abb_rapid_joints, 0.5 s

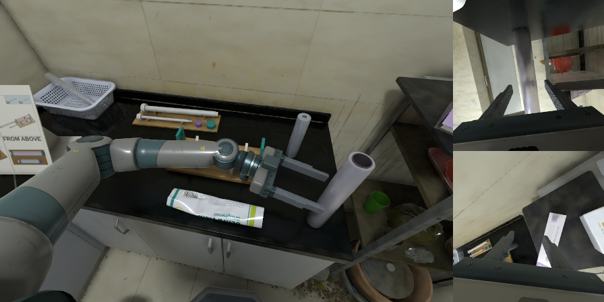R joints 134 64 -112 76 112 -86 51, 648 -528 1193, 38 23 -89, -55 -72 -42, 78. L joints 61 23 -88 109 -44 23 -75, 414 -202 915, -29 -95 -11, 96 -29 0, 87. Torso joints 642. Base. Head 6 49. Camera 133 5 1365, 66 7 -75, 10 -100 0
T_ROB_R: MoveAbsJ [133.8,64.1,-112.2,76.1,112.4,-86.3,51.5], vmax, fine, tool0;
T_ROB_R: g_MoveTo 77.8;
T_ROB_L: MoveAbsJ [61.2,23.2,-87.6,108.8,-44.0,22.5,-75.3], vmax, fine, tool0;
T_ROB_L: g_MoveTo 86.7;
Set_torso [642.0];
Set_base [0.0,0.0,0.0];
Set_head [5.7,48.5];

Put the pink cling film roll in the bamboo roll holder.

T_ROB_R: MoveAbsJ [133.8,64.1,-112.1,76.2,112.4,-86.3,51.6], vmax, fine, tool0;
T_ROB_L: MoveAbsJ [62.6,17.6,-91.2,107.1,-45.3,17.2,-73.7], vmax, fine, tool0;
Set_base [0.2,0.1,0.0];
